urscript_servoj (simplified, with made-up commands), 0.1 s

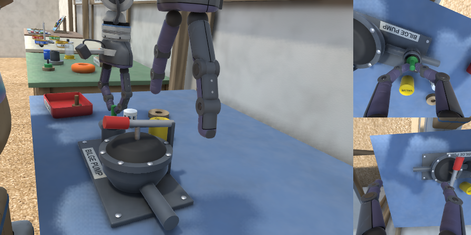R joints 150 28 -117 113 -73 46 80, 335 -227 221, 0 0 -100, 0 100 0, 126, tips 0 -74 146, 0 74 147. L joints 126 5 -104 109 -68 28 131, 322 78 111, -1 0 -100, -44 90 0, 7, tips 0 13 145, 0 -11 146. Torso joints 414. Base. Camera 210 -495 305, 40 85 -34, 91 -39 10
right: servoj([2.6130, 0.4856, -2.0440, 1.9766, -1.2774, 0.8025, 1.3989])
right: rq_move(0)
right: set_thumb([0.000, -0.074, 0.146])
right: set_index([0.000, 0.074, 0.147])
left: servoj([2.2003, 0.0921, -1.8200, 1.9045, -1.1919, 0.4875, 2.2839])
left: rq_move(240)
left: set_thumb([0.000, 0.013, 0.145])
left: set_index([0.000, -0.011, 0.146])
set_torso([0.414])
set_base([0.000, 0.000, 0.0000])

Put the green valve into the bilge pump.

left: servoj([2.1807, 0.0890, -1.8275, 1.9108, -1.1851, 0.4623, 2.2912])
left: rq_move(255)
left: set_thumb([0.000, 0.003, 0.141])
left: set_index([0.000, 0.003, 0.139])
set_base([0.000, 0.000, 0.0001])
